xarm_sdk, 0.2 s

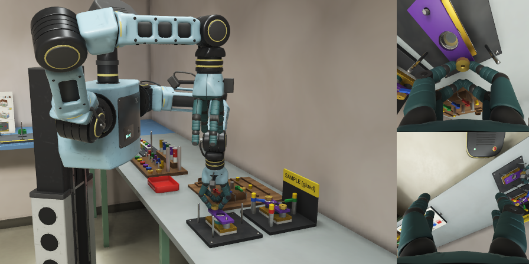R 389 -272 381, 0 0 -100, 0 100 0, 112, tips 19 -66 131, 19 66 131, -19 66 131, -19 -66 131. L 364 102 74, 0 20 -98, -100 -1 0, 18, tips 18 17 130, 19 -18 131, -19 -5 126, -19 5 126. Base. Camera 509 -1156 566, -16 97 -20, 99 16 1
right.set_servo_cartesian([389.0, -271.7, 380.9, 179.9, -0.1, -180.0])
right.set_gripper_position(850)
right.move_thumb(18.6, -65.9, 131.2)
right.move_index(18.6, 65.7, 131.2)
right.move_middle(-18.6, 65.7, 131.2)
right.move_ring(-18.6, -65.7, 131.2)
left.set_servo_cartesian([363.6, 102.1, 73.9, -179.9, 11.8, -89.2])
left.set_gripper_position(139)
left.move_thumb(18.3, 16.9, 130.2)
left.move_index(18.6, -17.6, 130.5)
left.move_middle(-18.6, -4.7, 126.3)
left.move_ring(-18.6, 5.2, 126.3)
base.move(0.0, 0.0, 0.0)

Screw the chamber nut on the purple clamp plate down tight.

right.set_servo_cartesian([389.3, -271.8, 380.9, 180.0, -0.1, -180.0])
left.set_servo_cartesian([374.4, 98.6, 74.5, -180.0, 11.8, -126.2])
left.set_gripper_position(23)
left.move_thumb(18.3, -8.1, 117.3)
left.move_index(18.6, 19.4, 107.5)
left.move_middle(-18.6, 18.3, 110.3)
left.move_ring(-18.6, -16.8, 111.3)
base.move(-0.2, 0.0, 0.0)
